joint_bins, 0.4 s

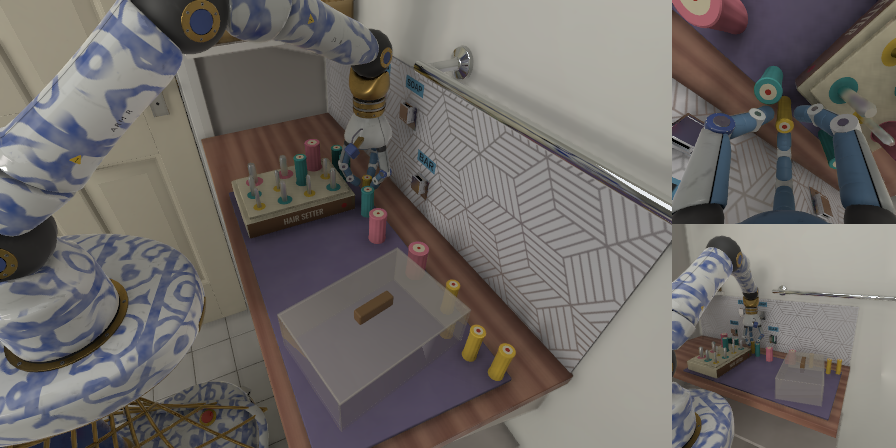R joints -21 47 18 73 -15 62 -81, 545 296 68, 0 0 -100, -53 85 0, 27, tips 0 -21 146, 19 11 147, -18 11 147. Torso joints 528. Base. Camera 430 -358 523, 5 75 -66, 99 -10 -3

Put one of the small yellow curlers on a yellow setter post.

128 128 128 129 128 127 128 6 128 131 128 125 127 128 130 126 128 128 128 128 128
